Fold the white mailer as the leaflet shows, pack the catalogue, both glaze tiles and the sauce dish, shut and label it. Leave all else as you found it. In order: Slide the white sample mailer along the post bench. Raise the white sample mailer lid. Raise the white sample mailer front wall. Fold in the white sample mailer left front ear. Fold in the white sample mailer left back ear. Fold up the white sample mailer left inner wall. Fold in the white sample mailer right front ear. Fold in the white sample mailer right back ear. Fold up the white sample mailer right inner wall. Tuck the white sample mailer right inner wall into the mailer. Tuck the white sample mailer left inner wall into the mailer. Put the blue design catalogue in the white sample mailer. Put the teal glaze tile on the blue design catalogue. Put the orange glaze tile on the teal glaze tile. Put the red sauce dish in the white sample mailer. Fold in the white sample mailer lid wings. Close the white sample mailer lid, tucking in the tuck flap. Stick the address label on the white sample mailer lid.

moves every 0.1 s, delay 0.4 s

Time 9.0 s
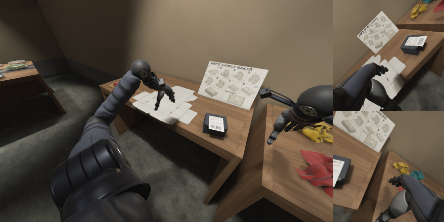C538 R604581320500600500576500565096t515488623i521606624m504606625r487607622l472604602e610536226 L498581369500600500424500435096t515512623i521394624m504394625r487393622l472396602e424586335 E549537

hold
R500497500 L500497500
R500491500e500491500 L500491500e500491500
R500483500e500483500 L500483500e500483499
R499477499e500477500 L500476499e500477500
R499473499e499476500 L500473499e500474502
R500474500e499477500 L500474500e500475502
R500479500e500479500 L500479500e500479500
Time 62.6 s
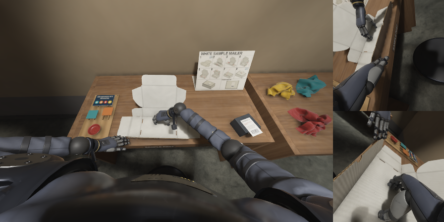C558 R492675334501600502401500515072t515503624i521591625m504589625r488591621l472593608e568615275 L421666285477595481428470437031t556396575i527354595m505347602r483355597l460379587e363554259 E508557

L532484537489514516500r499499499e535536554
Rm500499502 L536487529492514514500e539529552
L535492517496513509500i500500499
Rt506503500 L531497507498512504500i500500499r500501500
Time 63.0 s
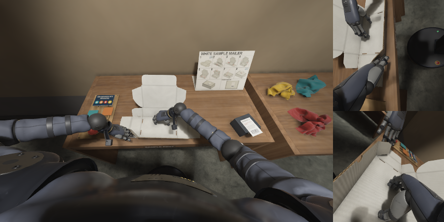C558 R492675335500600503401500515071t515503625i521591625m504589625r488591621l472593608e568615275 L426659301454583470431445454030t556396575i527354595m505347603r483355598l460379587e368565269 E508557

Rm500500502 L519500502499508502500
Ri500499500
Rm500500502 Li501500499
Rt506502501 L497501501500499499500i501500500
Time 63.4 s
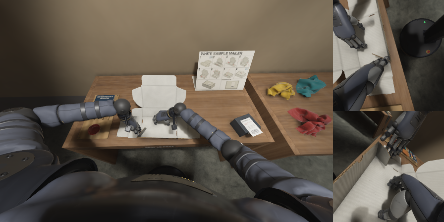C558 R492675334500600502401500515071t515504625i521591626m504589625r488591621l472593608e567615275 L439653310435571473434430473029t556396575i526357598m505347602r482355597l460379587e382578289 E508557

Rm500501502 L479498501500491500500i501501501
L458493502500482500500
L449487505500478500500i501499500
Rt506501500 L452484508500478500500
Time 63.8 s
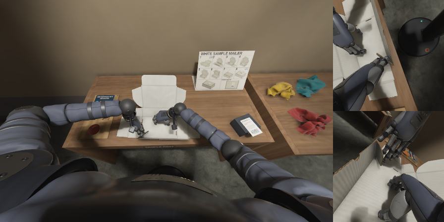C558 R492675335500600503401500515072t515504624i521591625m504590625r488591621l472593608e568615275 L442653310433571476433429476029t556396575i526357597m505347602r482356597l460379587e386581293 E508557

L470489508499485500500
Ri501498500m499502502 L489496506499494500500
Li500499499
Rt506501500
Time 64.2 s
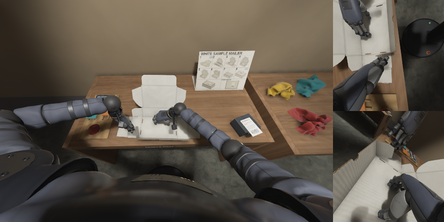C558 R492675335501600503401500515071t515504625i521591625m504590625r488591621l472593608e568615275 L425649310441571461441429460030t556396575i527356597m505347602r482356597l460378587e377573284 E508557

hold
Rt506500501m499502503 Li500499499
Rm499503503 L500502502
Rt507500501
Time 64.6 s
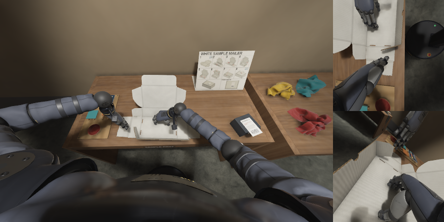C558 R492675334500600502401500515071t515504624i521591625m504590625r488591621l472593608e567615275 L420647311446571455445429455030t556396575i527356596m505347602r482356597l460378587e372568279 E508557

L500502502
L500502502
Rt507499500i499499501m500504502
hold
Ri499500500m500505502 L498503511499498501500
L495506530498494502500
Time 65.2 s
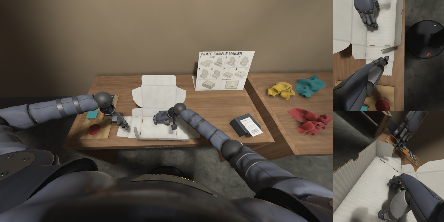C558 R492675335500600503401500515071t515504625i522590625m504590625r488591621l472593608e568615275 L420647311445571455445429455030t556396575i527355595m505347602r482356597l460378587e373568280 E508557

Rt507498500 L492509545497491502500
L492510551497489503500
Rt507498500 L493510551497490503500e524511529
Rt507498500m500505502 L495511551498492503500
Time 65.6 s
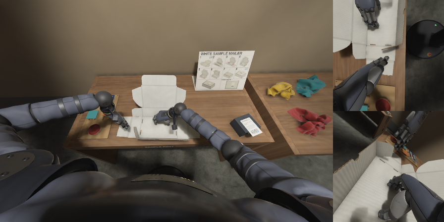C558 R492675335500600503401500515071t515504624i521590626m504590625r488591621l472593608e568615275 L419648314446570453447428455030t556396575i527355595m505347602r482356597l460378587e373569280 E508557

Rt507497500 L501511549499495502500
Rm500505502 L512511542499500501500
L519509528500506500500
Rm500506502 L520507506501511500500
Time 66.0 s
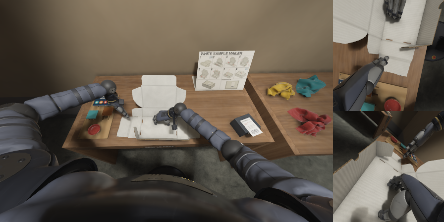C558 R492675334500600503401500515071t515504624i521590625m504590625r488591621l472593608e568615275 L416651334451565442457424451030t556396575i527355595m505347602r482356597l460378587e382574291 E508557

L518504487501513499500i503500499
Rt507497500 L516504474499514499500i508498498
Ri499501500 L518503469498513498500i513495494
Rm500507502 L525504468497510498500i517492492
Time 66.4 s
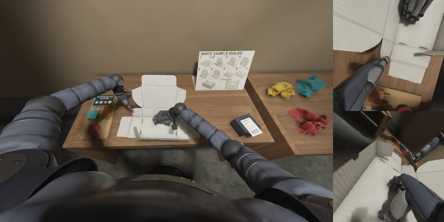C558 R492675334500600502401500515071t515504624i521590625m504590625r488591621l472593608e568615275 L421655347449564442458423452029t556396575i521358599m505347602r482356597l460378587e394579302 E508557

Rm500508502 L535504471i519489489m504500500
R507521496 L543504479496505498500i517485485m508499499e511507508
Rt503499501 L545500494498502498500i512483485
Rt502500501i501502501m502509502 L539499504i506491489m506498498
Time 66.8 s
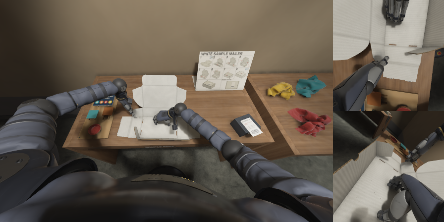C558 R493675335500600503401499515072t517502624i521590625m504589625r488591621l472593608e568615275 L424654339442565452453424455024t556396575i512368606m499347602r482356597l460378587e391579299 E508557

R505521496t501499500 L527500506i503494492
Rt499499500m501509502 L514501504i499496495
R504521495 L505501501i496498499m507497497
Rt497499500i500502499 Li495501503m508496496
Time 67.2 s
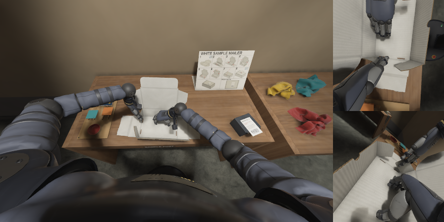C558 R492674334500600502401500515073t519502625i520590625m503590625r488591621l472593608e568615275 L439654331441564451451423458029t556396575i536355594m503349604r482356597l460378587e393581300 E508557

Rt497499500 L492499500499503499500i494502505m508495494
Rt496499500 L470494496499506499500i493502505m509494492
R505521495t495499500m501510502 L452489497499510499500i494503505m508494492
Rt495500500i500499500 L443485503500514499500i493504506m501495493
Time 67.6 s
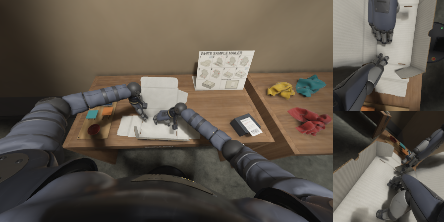C558 R492674335500600502401499516072t519502625i521590626m504590625r488591621l472593608e568615275 L444654332441564451452423458032t556396575i538348584m501351607r482356597l460378587e398582303 E508557

Rt494500500 L444488505499517500500i496504506m496497496
R505521496t494500500m502511502 L449498500499519501500i498504505m495498498
Rt493500500 L453508494499521502500m496499498
Ri500499500 L455511491499522503500i500501501m498498498
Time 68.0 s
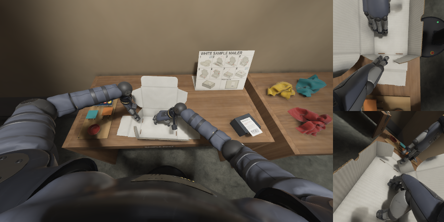C558 R492674334500600502401500516074t518502625i521592625m503590625r488591621l472593608e568615275 L430650331437564456448423463031t556396575i530352591m510348604r482356597l460378587e390579299 E508557

Rt492500500m503511502 L456511491499522502500l500499498
Rt491500499i500498500m503512502 L457512492499522502500m500501500
Rt491501499 L466510495499518502500m500501500l500498497
Rt491501499 L483505499499510501500m500501500l500498497
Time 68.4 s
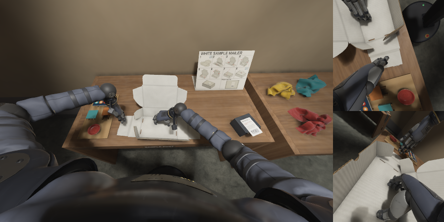C558 R492674334500600502401500517073t518502625i521592625m503590625r488591621l472593608e568615275 L408649330426563476440422480029t556396575i527357597m505347602r482356597l460378586e379571289 E508557

Rt492502500i500498501 Lm500499500
Rt494502500 L500502503
Rm503512502
hold
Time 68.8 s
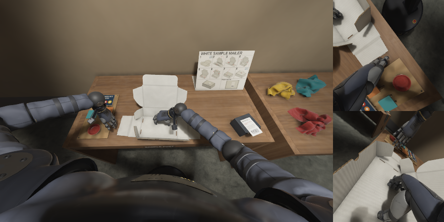C558 R492674335500600502401500517074t515502624i521591625m504590625r488591621l472593608e568615275 L392652327420560498440420498030t556396575i527356597m505347602r482356597l461379587e372567279 E508557

Rt498501500
Rt499501500m502512502 L499503503
Rt501501500
hold
Rt502502501
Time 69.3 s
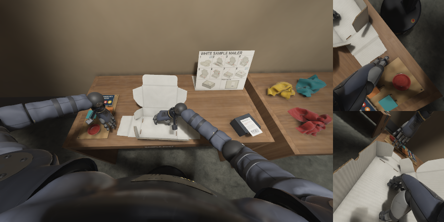C558 R492674335500600503401499516073t511503624i521591626m504591625r488591621l472593608e568615275 L392652327420560498440420499030t556396575i527356597m505346602r482356597l461379588e371566278 E508557

Rt503502501
Rt504502501i499497500 Le501497503
Rt505502500 L500508506500501499500
L501514511500502497500
Rt506502500 L502518512499502497500
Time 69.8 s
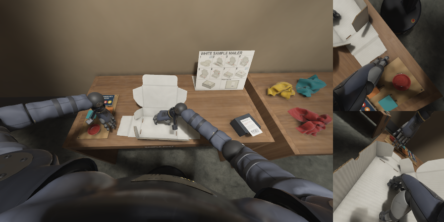C558 R492674335500600503401499516073t511503624i521591626m504591625r488591621l472593608e568615275 L392653327420560498440420499030t556396575i527356597m505346602r482356597l461379588e371566279 E508557

Ri499497500m501512502 L502518512499502496500
Rt507502501 L503514508500502495500
L504508504500501495500m500503503
Rt508502501m500512502 L505509502500500495500m498498497
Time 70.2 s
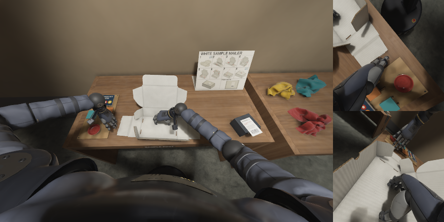C558 R492675335500600503401499516073t512502624i521591626m505591625r488591621l472593608e568615275 L392656329422562500438422500030t556396575i527356597m505346602r482356597l461379588e372567280 E508557

Ri500498500 L504510502499500494500m497496494
Rt509502501 L496516502498500486500m497492491
Ri501498500 L487523501498500477500m497493492
Rt510502501 L483528501499500473500m498493492
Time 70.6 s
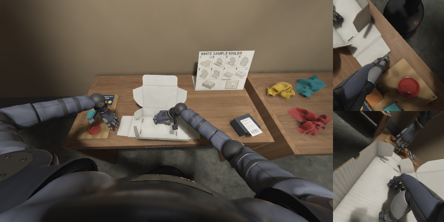C558 R492675335500600503401499515073t512503624i520590625m505591625r488591621l472593608e568615275 L394660331427568501432427501027t556396575i527356597m506352608r482356597l461379588e373569282 E508557

Rm499512502 L485530501499500472500m498492492
Rt510502500i501499500m499512501 L489531502499500472500m499492491
Rt509503500i501500500 L493531503499500472500m500492492
Rm499513501 L498528503499500474500m500492491
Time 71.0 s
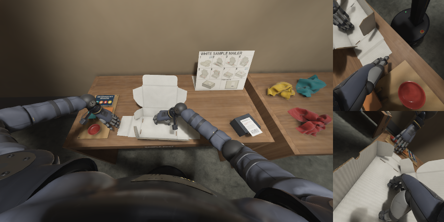C558 R492675335500600503401500515072t512503624i520590625m505591625r488591621l472593608e568615275 L392666331447585500415447501027t556396575i527356597m504353608r482356597l461379588e371568278 E508557

L502525503499500476500m499493491
Rt505502501 L507516503500500483500m499492490
Ri501501501 L508504502500500492500
Rt502502501 L505498502m500497495
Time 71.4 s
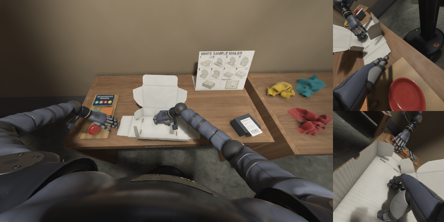C558 R493675335500600503401500515072t517503624i521589625m504591625r488591621l472593608e568615275 L388678331488599500401488501029t556396575i527356597m504349604r482356597l461379588e373575276 E508557

Rt501501500i501501500
Lm501499498
Rt499500500m499510502 Lm501499499
Lm501500501
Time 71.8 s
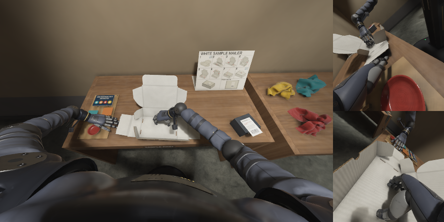C558 R492674334500600502401500515071t519504625i521590625m504591625r488591621l472593608e568615275 L391682331509600500400509501033t556396575i527356597m503341595r482356597l461379587e380586279 E508557

Rt498501500m499508502 L510501502m501501502
Ri500502500 L523501501500500502500m501503504l499498497
Rt498501500m500508502 L531502501500500501500m501505506
Rt497501500m500507502 L532504500500500499500e498497500
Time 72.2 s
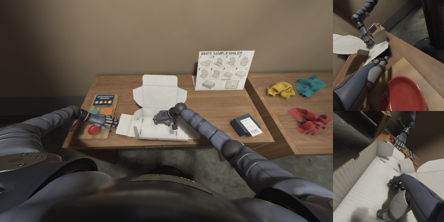C558 R492675334500600502401500516073t519503624i521590625m504594625r488591621l472593608e568615275 L392682331508600500400508501033t556396575i527356597m503341594r482356597l461379587e380586279 E508557

Rt497501501m501507502 L532507501499500494500m501503503
L532509501499500489500
Rt496501500m501506502 L529503501500500488500
Rt496502500i500499500m502506502 L524493501500500489500m499500500
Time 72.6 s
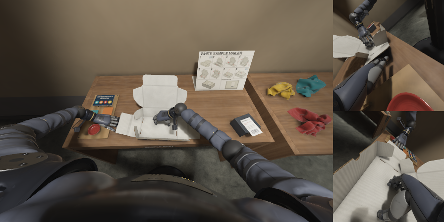C558 R492675335500600502401500516074t518503624i521591625m503593625r488591621l472593608e568615275 L402682331507600500400507501030t556396575i527356597m505346601r482356597l460379588e378584278 E508557

Rt495502500 L522484502500500492500m499499499
L524482501m499498498
L524485501m500496496
Rt494503500i499499500m502506502 L525491501
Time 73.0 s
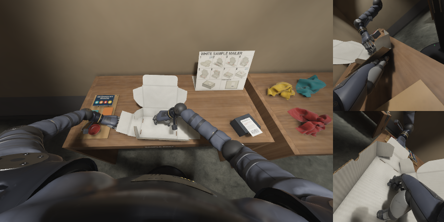C558 R492675334500600502401500516075t517502625i521591625m503592625r488591621l472593608e568615275 L415683330521598500402521501029t556396575i527356597m505349604r482356597l460379588e381588278 E508557

L524496502m500494494
Rt493504500m503505503 L523499502e501499505
L517501502
L509501502m499492491
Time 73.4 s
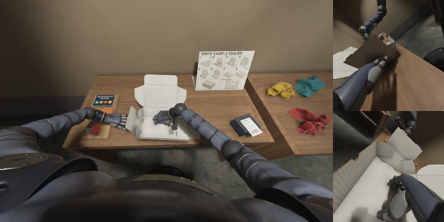C558 R492675334500600502401500516075t517502625i521591625m503592625r488591621l472593608e568615275 L425676329525597500403525501027t556396575i527356597m504351607r482356597l460379588e378585276 E508557

Rt492505500 Lm499491489
Rm503505503 Lm499491489
Lm499493491
Rt491505499
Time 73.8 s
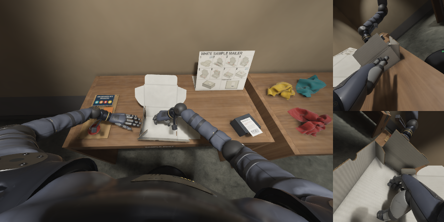C558 R492674334500600502401500517075t517501625i521591625m503592625r488591621l472593608e568615275 L432675329526597500403526501027t556396575i527356597m505352608r482356597l460379588e378584277 E508557

Rt491506499m503504502 L487500501499499500500m499498497
L466498499499497500500m500497496
Rt494505500 L450497497500495500500m500497495
L447495495500494500500
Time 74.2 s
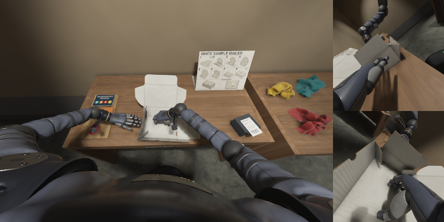C558 R492674335500600503401499517074t516502625i520590625m504592625r488591621l472593608e568615275 L433675329526596500404526501030t556396575i527356597m504346602r482356597l460379587e378584277 E508557

Rt497503500i501500500m503502502 L448491493499492501500m500500499
Rt499502501m503502503 L451485490499490502500m501503504
L456477488499488504500m501504505
R505520495t501501501m502501503 L462470486498486506500m500503504
